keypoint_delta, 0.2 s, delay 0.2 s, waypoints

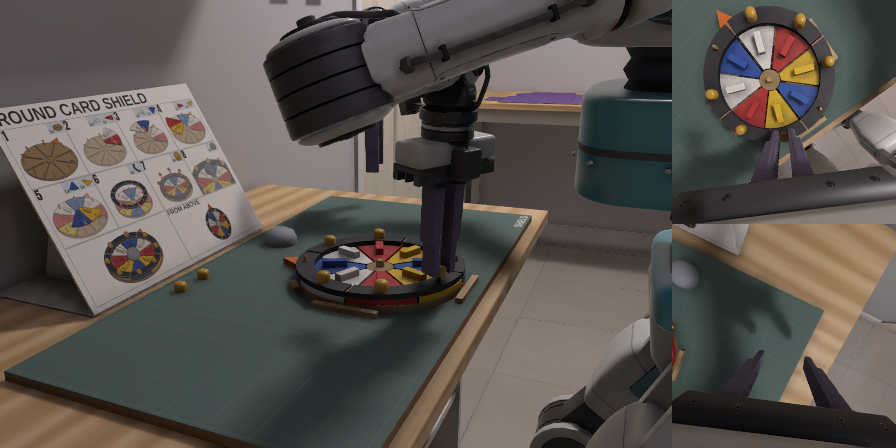R 71 255 1256, 1 100 0, 17 0 99, 71. L 127 297 792, -3 100 4, 81 0 58, 16. Base. Camera 359, -1 29 96, 100 2 0

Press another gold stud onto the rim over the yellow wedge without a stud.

R500500499500499500499499500 L499504499489500492515500512 B500500500
